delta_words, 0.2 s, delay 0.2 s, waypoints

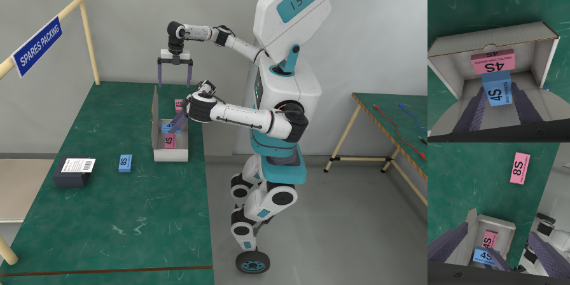R -128 668 1193, -3 100 -1, 98 3 19, 125. L -118 809 1039, -57 82 -6, 9 -1 -100, 48. Base. Camera 927, 6 65 76, 100 -10 0

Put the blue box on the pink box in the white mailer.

R left 76 down 16 away 2 cw 6 tipright 2 L left 2 down 1 away 5 tipaway 1 cw 1 close 2 B500500500
